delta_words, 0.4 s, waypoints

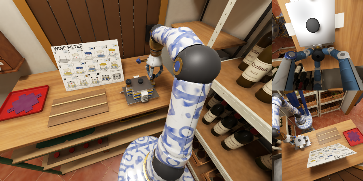R 102 449 531, 0 100 -1, 37 1 93, 29, tips 0 -22 146, 20 11 146, -20 11 146. Base. Camera 593, 0 74 67, 100 0 0

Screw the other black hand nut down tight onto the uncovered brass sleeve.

R left 1 up 1 away 1 cw 55 close 15t500509496i484494493m515495494 B500500500
